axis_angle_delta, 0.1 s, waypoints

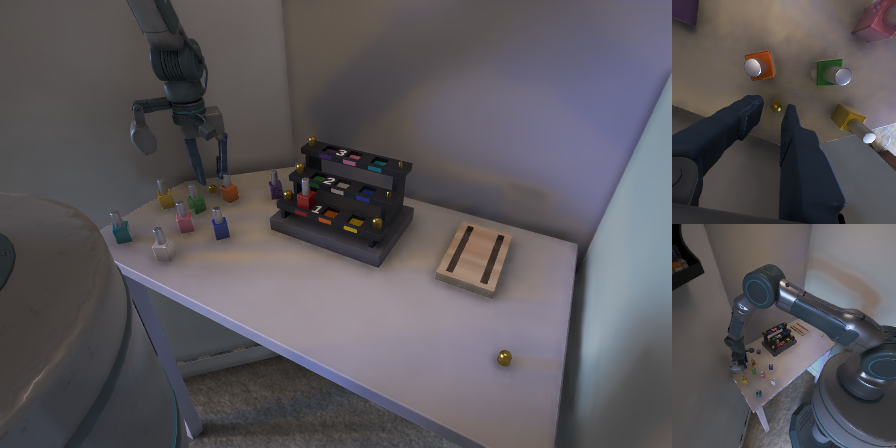R 584 241 41, 0 0 -100, -76 65 0, 27. Camera 7 -354 475, 73 35 -59, 42 -91 -1

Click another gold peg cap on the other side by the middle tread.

position: 0.1 -0.1 -2.4; rotation: 0.73 -0.56 -0.40 0.3
